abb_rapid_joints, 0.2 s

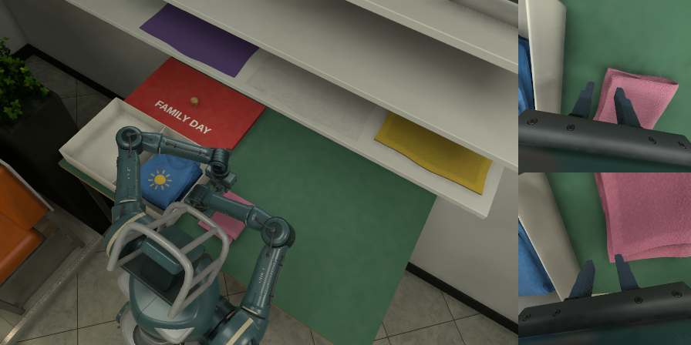R joints 106 -18 -103 89 -79 66 -85, 292 202 75, 5 15 -99, 18 -97 -13, 33. L joints 102 53 -106 112 94 -80 -111, 425 223 71, 1 -1 -100, 18 -98 1, 33. Torso joints 313. Base. Camera -39 -295 1420, 40 29 -87, 67 -74 5
T_ROB_R: MoveAbsJ [106.0,-18.1,-102.7,89.2,-79.1,65.7,-85.1], vmax, fine, tool0;
T_ROB_R: g_MoveTo 33.4;
T_ROB_L: MoveAbsJ [102.1,52.9,-106.5,112.2,94.1,-80.4,-111.4], vmax, fine, tool0;
T_ROB_L: g_MoveTo 33.0;
Set_torso [312.6];
Set_base [0.0,0.0,0.0];

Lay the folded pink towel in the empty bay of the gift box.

T_ROB_R: MoveAbsJ [108.4,-14.2,-100.2,92.6,-76.9,68.0,-85.1], vmax, fine, tool0;
T_ROB_R: g_MoveTo 39.4;
T_ROB_L: MoveAbsJ [104.3,51.0,-105.9,111.4,96.3,-83.1,-110.6], vmax, fine, tool0;
T_ROB_L: g_MoveTo 39.0;
Set_torso [311.0];
